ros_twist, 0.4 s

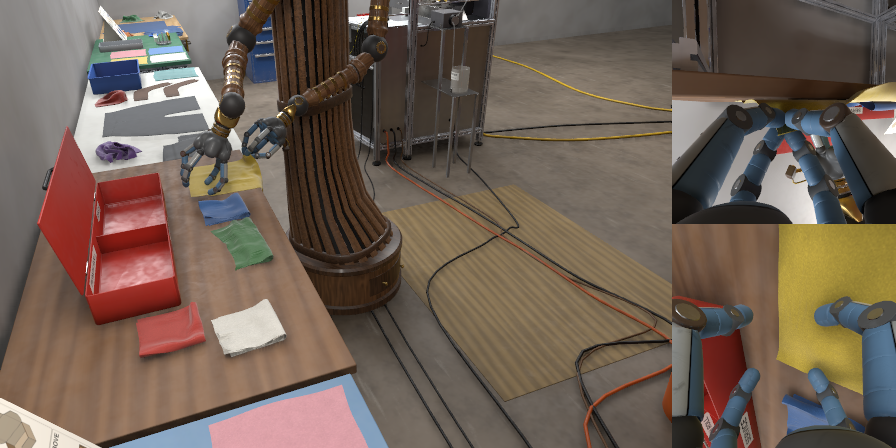R -54 -772 889, -31 -43 -85, 93 7 -37, 99, tips 0 -59 179, 59 0 179, 0 59 178, -59 0 179. L -79 -499 885, -20 -87 -44, 76 14 -63, 6, tips 0 14 177, 12 2 177, -1 -12 177, -12 0 177. Base. Camera 1195 -1753 1599, -50 70 -51, 83 56 -3

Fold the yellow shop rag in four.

right_twist: {linear: {x: -0.014, y: -0.015, z: -0.001}, angular: {x: 0.00, y: 0.00, z: 0.00}}
right_gripper: {position: 0.101}
right_thumb: {thumb_x: 0.000, thumb_y: 0.000, thumb_z: 0.000}
right_index: {index_x: 0.003, index_y: 0.001, index_z: 0.000}
right_middle: {middle_x: 0.000, middle_y: 0.000, middle_z: 0.000}
right_ring: {ring_x: 0.000, ring_y: 0.000, ring_z: 0.000}
left_twist: {linear: {x: -0.007, y: -0.007, z: 0.001}, angular: {x: 0.00, y: 0.00, z: -0.05}}
left_gripper: {position: 0.000}
left_thumb: {thumb_x: 0.000, thumb_y: 0.000, thumb_z: 0.000}
left_index: {index_x: 0.000, index_y: 0.000, index_z: 0.000}
left_middle: {middle_x: 0.000, middle_y: 0.000, middle_z: 0.000}
left_ring: {ring_x: 0.002, ring_y: 0.000, ring_z: -0.001}
cmd_vel: {linear: {x: 0.000, y: 0.000}, angular: {z: 0.000}}
